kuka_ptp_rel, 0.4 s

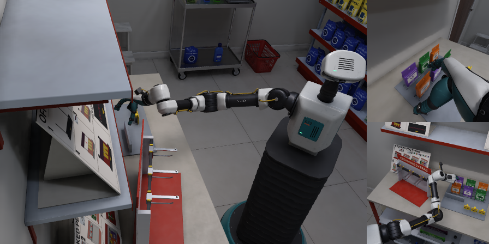R joints 31 65 78 16 -86 103, 441 -754 229, 51 -22 -83, -36 -93 3, 96, tips 15 -12 123, 24 106 124, 6 106 125, -10 40 66, -21 39 60. Torso joints 316. Base. Camera 1358 29 1226, -68 -35 -65, -53 84 10

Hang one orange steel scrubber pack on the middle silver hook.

PTP_REL {A1 -16.83, A2 -4.55, A3 -1.73, A4 -19.43, A5 10.42, A6 38.56}
